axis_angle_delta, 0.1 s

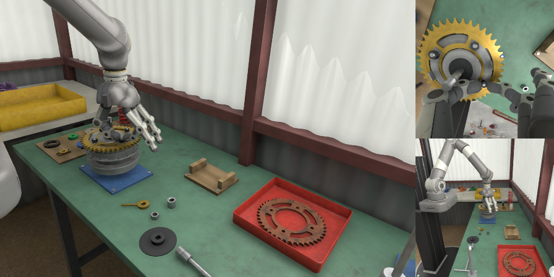R 441 114 881, 0 -1 -100, 62 -79 1, 10, tips 0 -19 158, 30 103 172, 0 14 160, -30 110 168. Base. Camera 140 -581 1243, 61 66 -44, 75 -66 5

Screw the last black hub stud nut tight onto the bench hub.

position: 0.0 0.0 0.0; rotation: 0.00 0.00 1.00 23.0; gripper: 1.4; thumb: 0.0 -0.1 0.0; index: 0.0 0.5 -0.3; middle: 0.0 0.2 0.0; ring: 0.0 0.4 -0.2
base: 0.0 0.0 0.0
